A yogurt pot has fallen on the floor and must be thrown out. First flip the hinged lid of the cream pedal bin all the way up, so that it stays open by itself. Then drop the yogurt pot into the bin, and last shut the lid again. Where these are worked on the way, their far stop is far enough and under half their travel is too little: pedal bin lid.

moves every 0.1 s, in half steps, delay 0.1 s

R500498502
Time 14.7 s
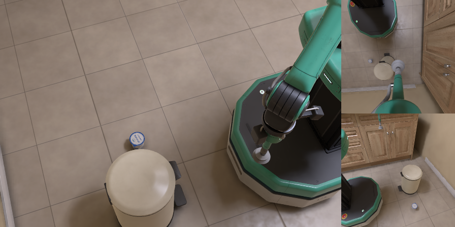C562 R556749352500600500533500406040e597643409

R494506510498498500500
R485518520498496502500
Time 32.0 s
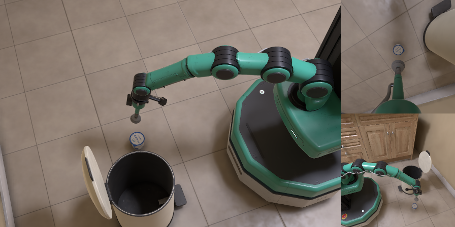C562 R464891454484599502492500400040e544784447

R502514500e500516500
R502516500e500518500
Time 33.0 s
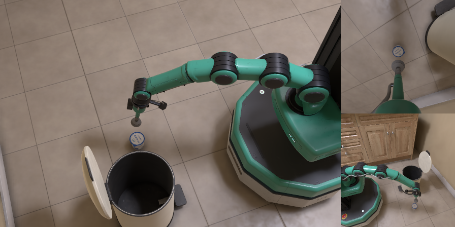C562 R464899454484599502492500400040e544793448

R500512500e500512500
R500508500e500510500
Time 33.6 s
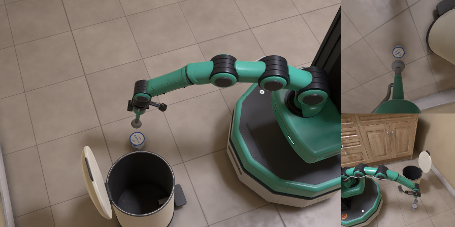C562 R464903454484599502492500400040e544797448

R500510500e500512500
R500510500e500512500
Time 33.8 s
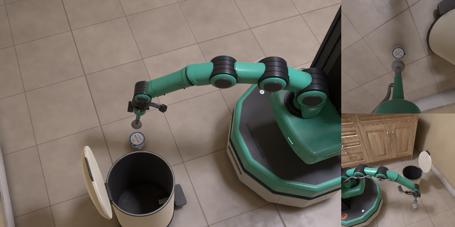C562 R464905454484599502492500400040e544797448

R500508500e500512500
R500510500e500512500
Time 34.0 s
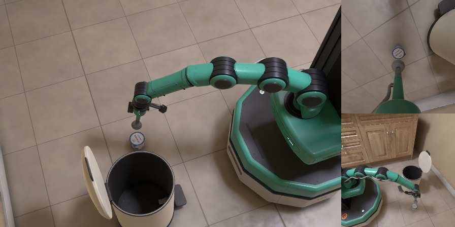C562 R464906454484599502492500400040e544799448

R500508500e500510500
R500506500e500508500
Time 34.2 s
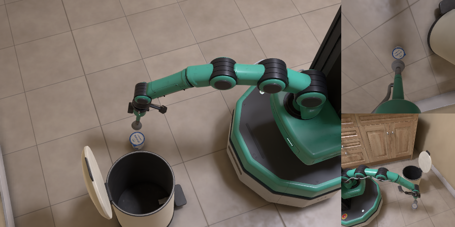C562 R464907454484599502492500400040e544800447

R500504500e500510500
R500512500e500516500
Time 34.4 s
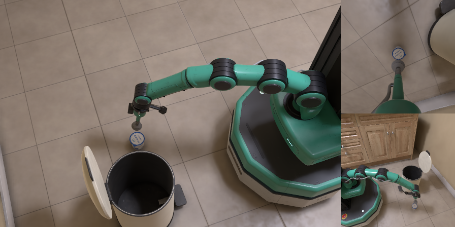C562 R464908454484599502492500400040e544801447

R502514500e500516500
R500508500
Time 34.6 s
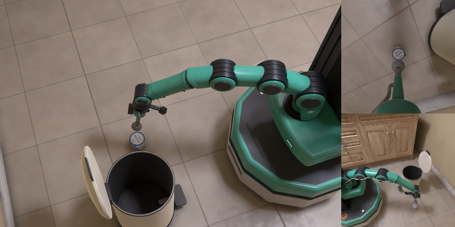C562 R464910454484599502492500400040e544803447

R500500500e500504500
Re500502500
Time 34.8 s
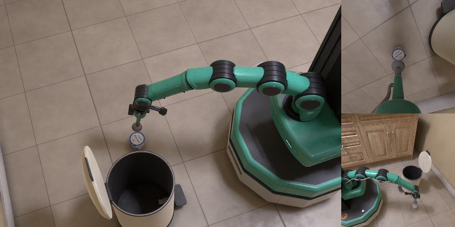C562 R464910454484599502492500400040e544803447

hold
Re500502500
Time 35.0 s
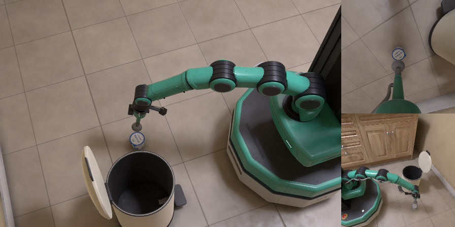C562 R464910454484599502492500400040e544803447

hold
hold
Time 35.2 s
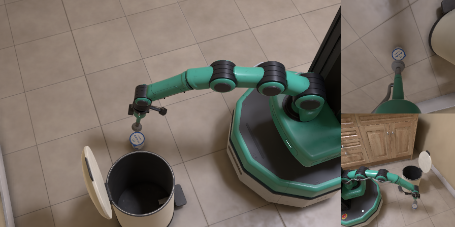C562 R464910454484599502492500400040e544803447

R498522500
R496546500
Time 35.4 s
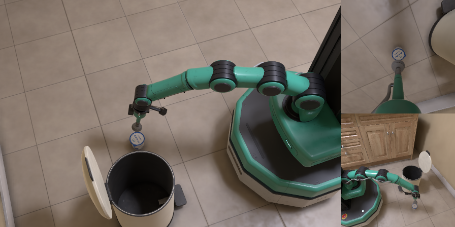C562 R464910454484599502492500400040e544805447

R496570500
R492576500
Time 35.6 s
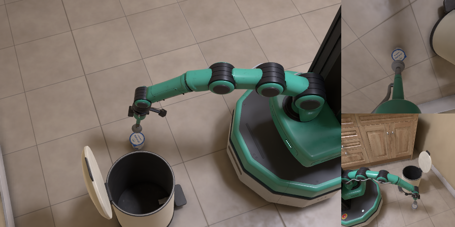C562 R463917454485599502492500400040e543812448

R496580498
R496570498
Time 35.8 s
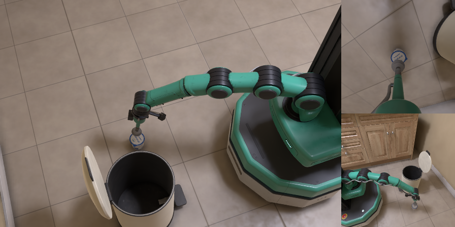C562 R463926454485599502492500400040e542821447

R498556500498500502500
R498542500
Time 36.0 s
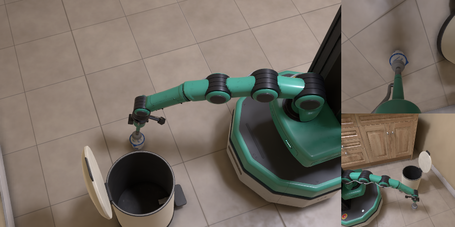C562 R463933454485599502492500400040e542828448

R498528500
R498518500
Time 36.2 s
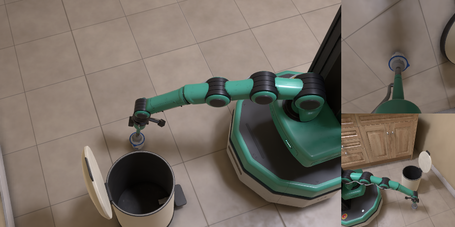C562 R462937454485599501492500400040e543832448

hold
hold
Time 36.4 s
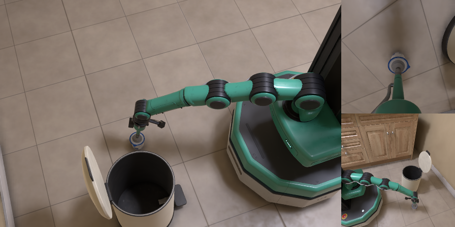C562 R462939454484599501492500400040e543834448

R502500500
R502500500500500500460
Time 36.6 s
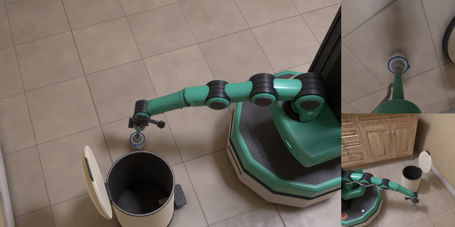C562 R462939454484599501492500400040e543834448

hold
hold
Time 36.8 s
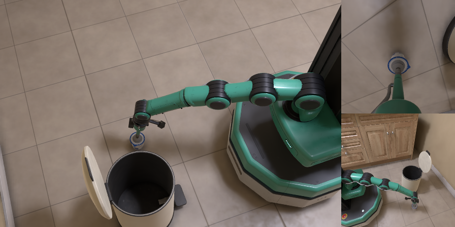C562 R462939454484599501492500400040e543834448

hold
hold
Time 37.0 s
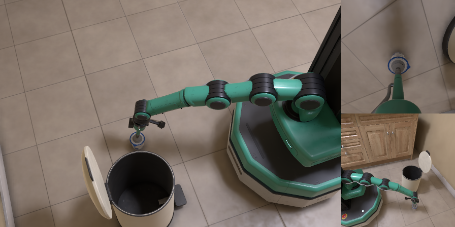C562 R462939454484599501492500400000e543834448

hold
hold
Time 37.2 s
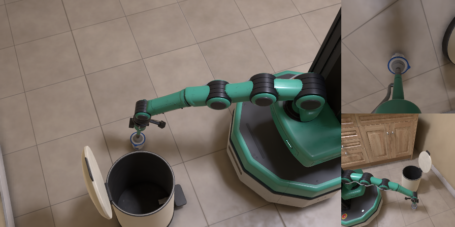C562 R463938454484599501492500400000e543834448

hold
hold
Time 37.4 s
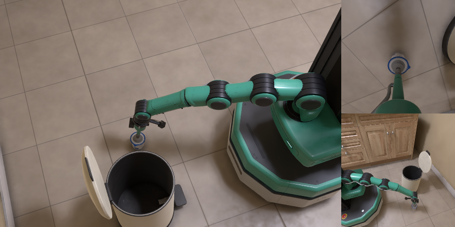C562 R463939454485599501492500400000e543835448

hold
R494502500
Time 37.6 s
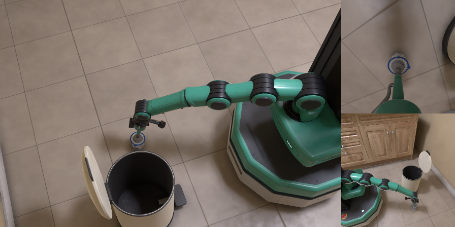C562 R463939454485599501492500400000e543835448

R492504500e496502500
Re496498500
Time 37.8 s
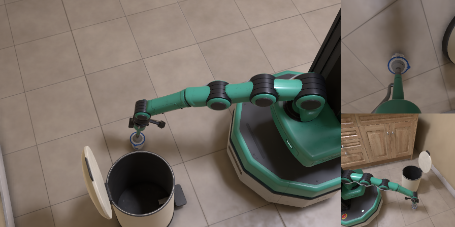C562 R462939454484599501492500400000e543836448

hold
hold
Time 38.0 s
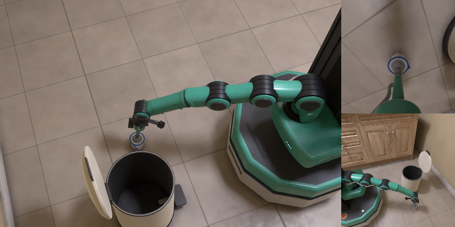C562 R462939454484599501492500400000e543836448

R498482500
R498458500
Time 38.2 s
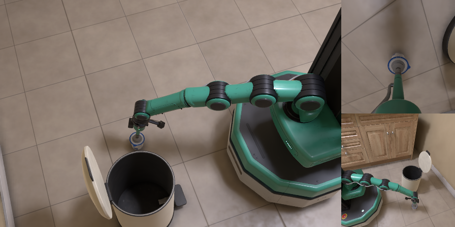C562 R462938454485599501492500400000e543834448

R496430500500498500500
R500416498
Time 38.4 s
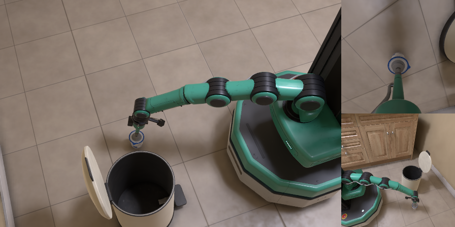C562 R462931454484599501492500400000e542826448

R498400496
R500392496502500502500
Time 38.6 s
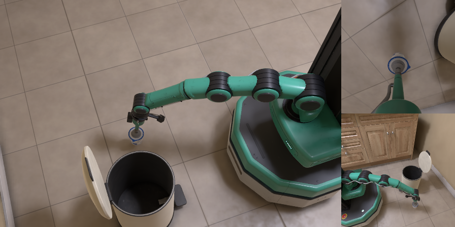C562 R461920453484599501493500400000e542815447

R502392494
R500392492500498504500
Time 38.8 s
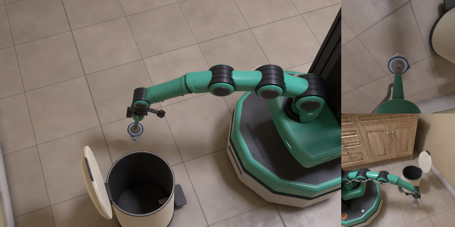C562 R462908453483598502493500400000e544804447

R500394492500498506500
R500392492500498506500
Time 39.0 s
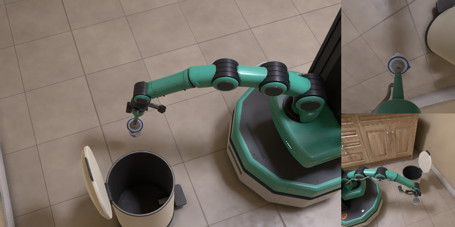C562 R462896452480598501494500400000e546795446

R500396488500498506500
R499394482500496508500
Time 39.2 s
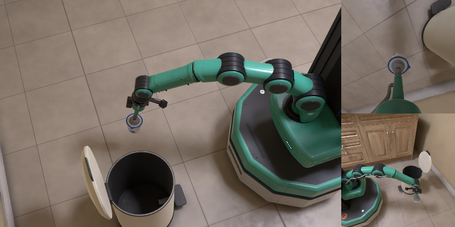C562 R462885451478598501495500400000e550787446

R501396474500496510500
R503400466500494510500
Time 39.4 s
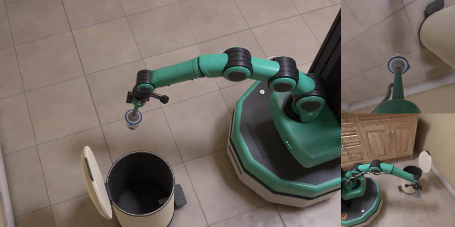C562 R462873448474597501496500400000e554779444

R506404456500492510500
R506408446500490510500
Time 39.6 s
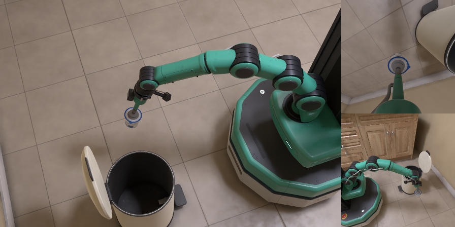C562 R463862443470596500499500400000e558773442

R508416434500488508500
R509424426500486508500
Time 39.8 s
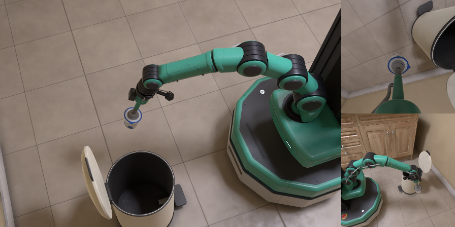C562 R464853436467595499503500400000e562768440

R511438416500484508500
R513448408498482508500
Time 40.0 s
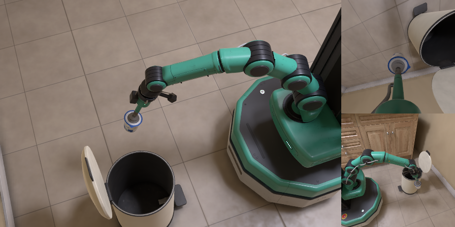C562 R465846427465593497509501400000e566764436

R515460402498482508500
R518470399498480506500
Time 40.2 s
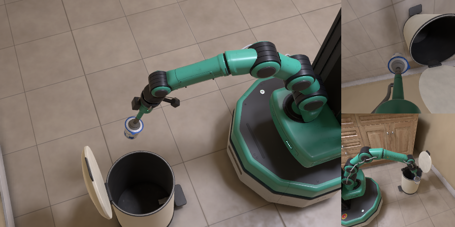C562 R467841417462592494516500401000e569762433

R518486397498480504500
R518500397498480504500
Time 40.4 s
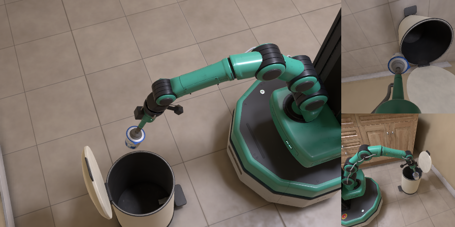C562 R469839406462592491523500403000e570761430

R517526403498482502500
R515552414500484500500
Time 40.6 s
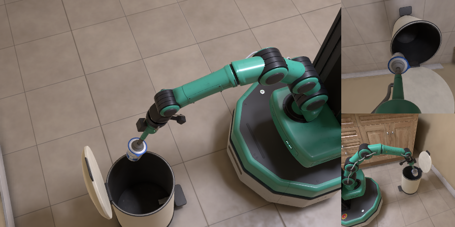C562 R471840397461591489529501404000e571761428

R508576430500486498500
R504590444500488496500
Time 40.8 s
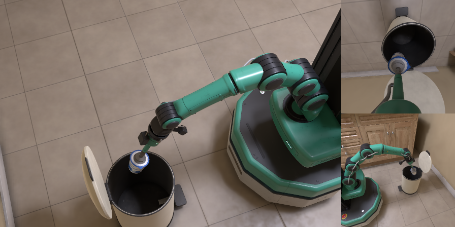C562 R472849387463592487535501406000e568765422

R499598460500492494500
R499602470502496492500
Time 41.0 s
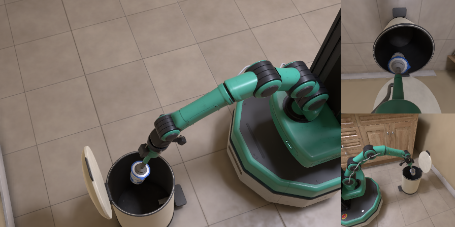C562 R473860382466593486538500408000e565771419

R497600478502496492500
R497592482502496494500
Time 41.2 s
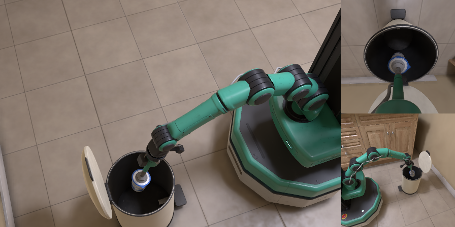C562 R472871379470594487539500408000e561777416

R496582488502498494500
R496566492502500494500
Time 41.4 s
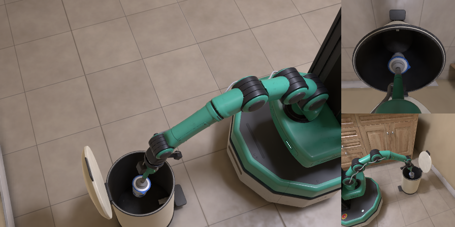C562 R472880378472595488540500408000e557783415

R496546496502500496500
R498534498500500498530
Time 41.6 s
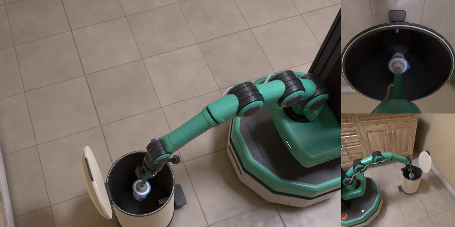C562 R472885377475596489540500408000e555788413

R498516500
R498506500500500500500
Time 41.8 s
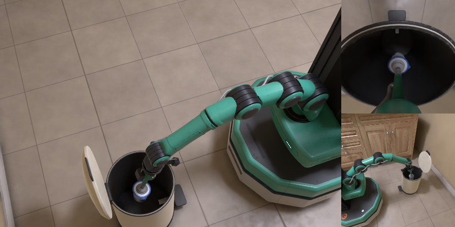C562 R472888377475596489540500408040e555789413

hold
hold
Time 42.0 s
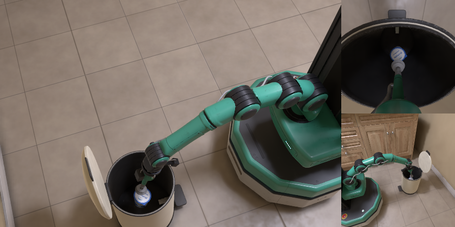C562 R471888377475596489540500408040e555789413

hold
hold
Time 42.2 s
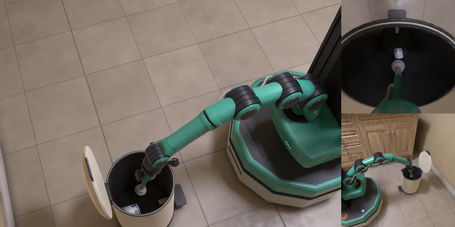C562 R471888377475596489540500408040e555789413

hold
R500498502
hold
R504496502
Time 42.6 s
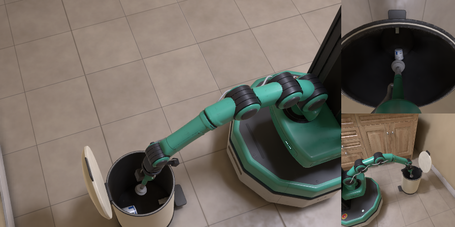C562 R471888377475596489540500408040e555788413

hold
hold
